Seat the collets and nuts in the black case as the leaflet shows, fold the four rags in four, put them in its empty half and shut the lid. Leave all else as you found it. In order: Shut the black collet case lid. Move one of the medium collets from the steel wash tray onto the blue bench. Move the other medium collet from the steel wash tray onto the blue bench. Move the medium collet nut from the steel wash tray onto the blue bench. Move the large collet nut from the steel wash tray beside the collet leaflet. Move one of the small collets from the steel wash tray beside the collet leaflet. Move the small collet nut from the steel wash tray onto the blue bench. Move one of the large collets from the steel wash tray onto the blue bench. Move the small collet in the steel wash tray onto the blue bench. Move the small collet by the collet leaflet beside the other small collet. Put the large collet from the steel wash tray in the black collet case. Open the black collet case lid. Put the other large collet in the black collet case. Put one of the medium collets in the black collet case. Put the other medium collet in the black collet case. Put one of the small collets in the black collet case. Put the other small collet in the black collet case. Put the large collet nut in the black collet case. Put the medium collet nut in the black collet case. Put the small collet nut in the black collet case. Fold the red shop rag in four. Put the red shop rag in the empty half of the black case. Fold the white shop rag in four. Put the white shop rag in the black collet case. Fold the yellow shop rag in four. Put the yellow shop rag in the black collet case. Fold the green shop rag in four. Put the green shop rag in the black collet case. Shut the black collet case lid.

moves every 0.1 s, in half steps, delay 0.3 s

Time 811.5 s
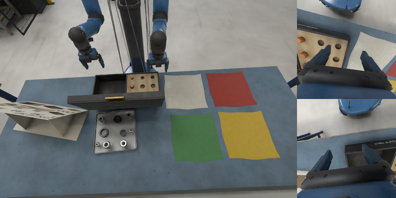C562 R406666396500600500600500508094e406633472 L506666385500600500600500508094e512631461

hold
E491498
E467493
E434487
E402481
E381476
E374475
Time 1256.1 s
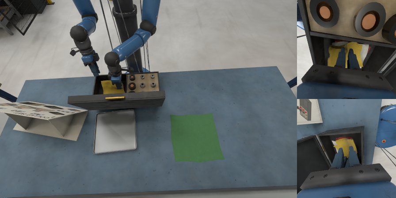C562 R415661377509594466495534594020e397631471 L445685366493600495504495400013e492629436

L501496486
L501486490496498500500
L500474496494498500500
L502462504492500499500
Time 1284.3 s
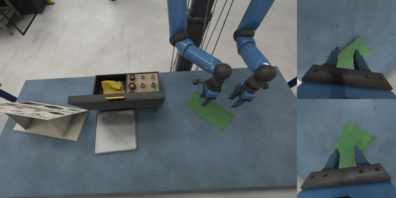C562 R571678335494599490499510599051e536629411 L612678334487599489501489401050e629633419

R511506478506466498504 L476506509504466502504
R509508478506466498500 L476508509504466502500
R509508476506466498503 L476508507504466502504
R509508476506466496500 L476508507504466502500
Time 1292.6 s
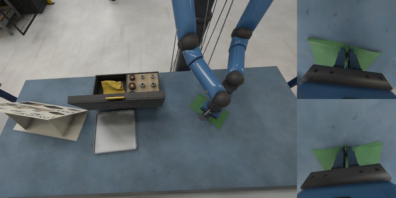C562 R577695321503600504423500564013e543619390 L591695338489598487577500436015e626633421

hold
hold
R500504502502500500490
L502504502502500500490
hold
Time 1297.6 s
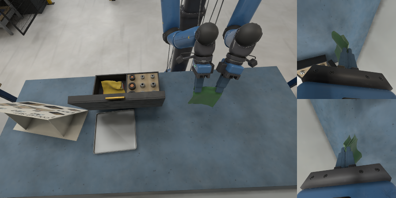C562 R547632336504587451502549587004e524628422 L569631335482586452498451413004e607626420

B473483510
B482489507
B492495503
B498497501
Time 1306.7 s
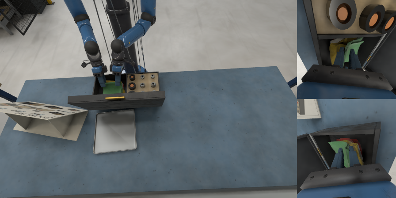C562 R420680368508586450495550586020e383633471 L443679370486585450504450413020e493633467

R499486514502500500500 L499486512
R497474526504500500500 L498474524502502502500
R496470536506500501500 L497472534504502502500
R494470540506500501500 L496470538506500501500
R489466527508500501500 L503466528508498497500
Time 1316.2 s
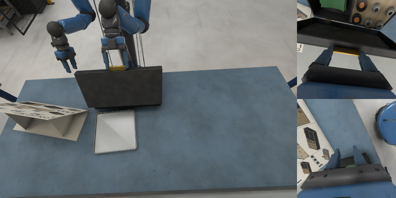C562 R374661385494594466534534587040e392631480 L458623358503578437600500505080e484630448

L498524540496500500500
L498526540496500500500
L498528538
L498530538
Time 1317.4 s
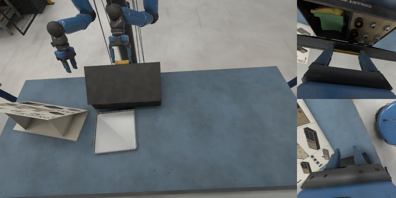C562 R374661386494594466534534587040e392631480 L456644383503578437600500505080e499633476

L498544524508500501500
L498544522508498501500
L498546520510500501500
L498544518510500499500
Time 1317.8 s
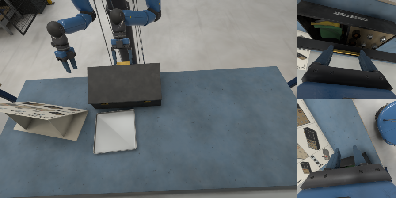C562 R374661386494594466534534587040e392631480 L456652388503580440600500504080e504633480

L498544516508498501500
L499544514508500501500
L499540510508500501500
L499530508508498501500
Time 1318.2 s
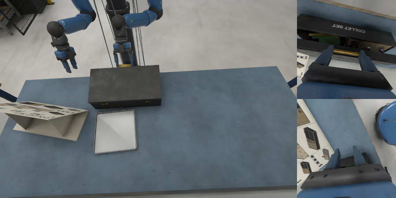C562 R374661385494594466534534587040e392631480 L456662392503584445600500505080e506632483

L499522506
L500510504
hold
hold
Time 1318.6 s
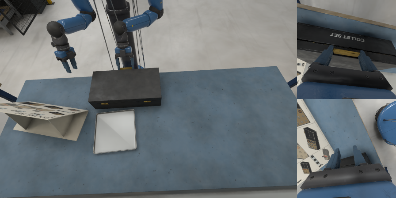C562 R374661385494594466534534587040e392631480 L456671393502586449600500505080e506632483

L500506504502500500514
hold
hold
hold
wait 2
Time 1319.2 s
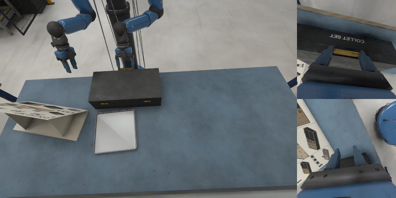C562 R374661386494594466534534587040e392631480 L456672394502586450600500505093e506632483

hold
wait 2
L500484502
L499466506
L497452508
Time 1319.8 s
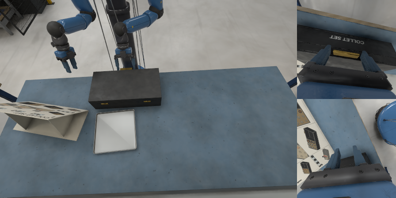C562 R374661386494594466534534587040e392631480 L456672394502586450600500505094e506632483

L498444504
L498438498502500498500
L499434492
L499440488502498500500
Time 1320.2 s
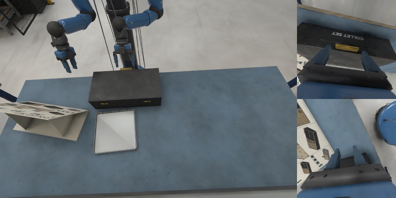C562 R374661386494594466534534587040e392631480 L456662395502586450600501505094e506632482

L499448488502498500500
L499458492
L501468494502500500500
L500482496
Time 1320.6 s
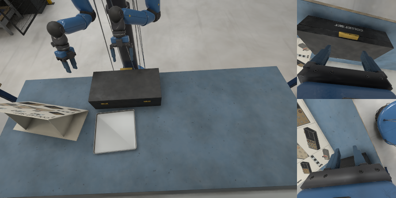C562 R374661385494594466534534587040e392631480 L455647393502587451600500505094e500633476

hold
hold
hold
hold
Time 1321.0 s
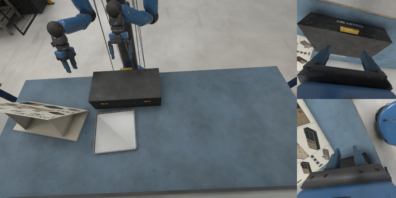C562 R374661386494594466534534587040e392631480 L455644392502588452600500505094e497633473

hold
hold
hold
hold
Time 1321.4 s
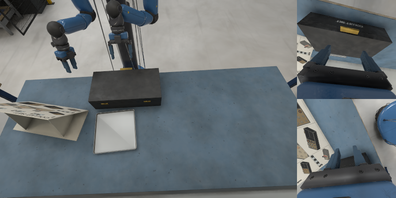C562 R374661386494594466534534587040e392631480 L455644392502588452600500505094e497633473

hold
hold
hold
hold
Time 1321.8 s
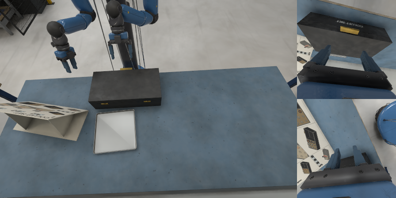C562 R374661386494594466534534587040e392631480 L455644392502588452600500505094e497633473

done
